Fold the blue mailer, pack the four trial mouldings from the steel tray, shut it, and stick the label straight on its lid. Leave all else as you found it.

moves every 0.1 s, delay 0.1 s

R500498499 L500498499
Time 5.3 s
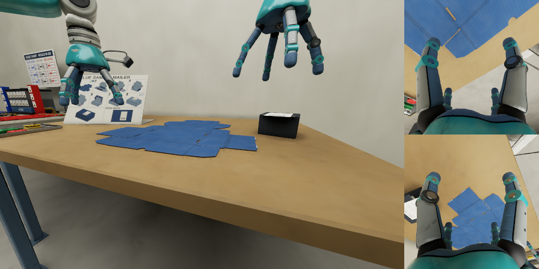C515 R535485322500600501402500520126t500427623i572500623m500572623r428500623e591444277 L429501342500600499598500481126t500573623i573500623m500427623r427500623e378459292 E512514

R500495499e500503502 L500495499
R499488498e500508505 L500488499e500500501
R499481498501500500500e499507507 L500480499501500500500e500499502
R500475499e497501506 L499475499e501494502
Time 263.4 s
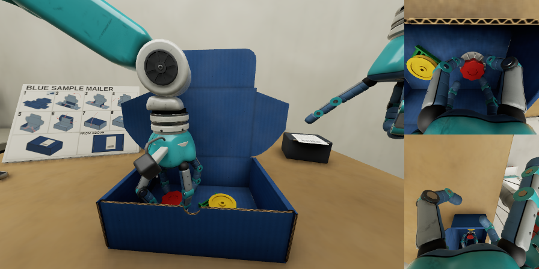C515 R567512297500600500424500435046t500470611i597500608m500529611r403500608e631456263 L486544305500600500425500433066t500536623i526500626m500458623r472500627e425453295 E500514

Li513500500r489500500
Lr486500500
Lr486500500
Li510500499r492500499
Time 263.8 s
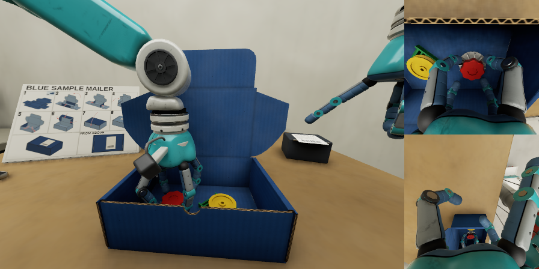C515 R567512297500600500424500435046t500470611i597500608m500529611r403500608e631456263 L486544305500600500425500433066t500536623i536500627m500458623r461500627e425453295 E500514

Li503500498r500500498
Li500500497
Lr503500497
Lr501500498
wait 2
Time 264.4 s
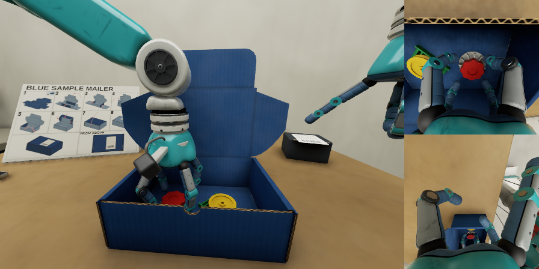C515 R567512297500600500424500435046t500470611i597500608m500529611r403500608e631456263 L486544305500600500425500433066t500536623i538500624m500458623r462500624e425453295 E500514

L500493499
L500487499
L500478499
L500471498
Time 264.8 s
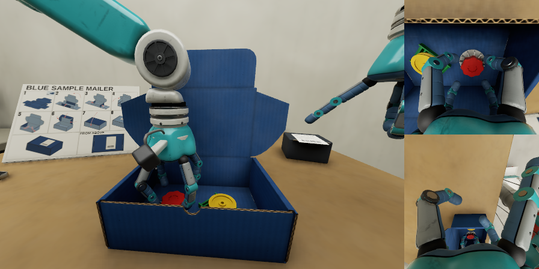C515 R567512297500600500424500435046t500470611i597500608m500529611r403500608e631456263 L486538304500600500425500434066t500536623i538500623m500458623r462500623e424450294 E500514

L499461497
L495454495e488474488
L484456490e479472484
L475464486
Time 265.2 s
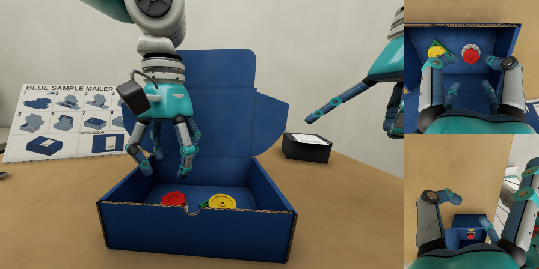C515 R567512297500600500424500435046t500470611i597500608m500529611r403500608e631456263 L481520302500600500425500433066t500536623i538500623m500458623r462500623e418440289 E500514

L481479490
L493492496
hold
hold
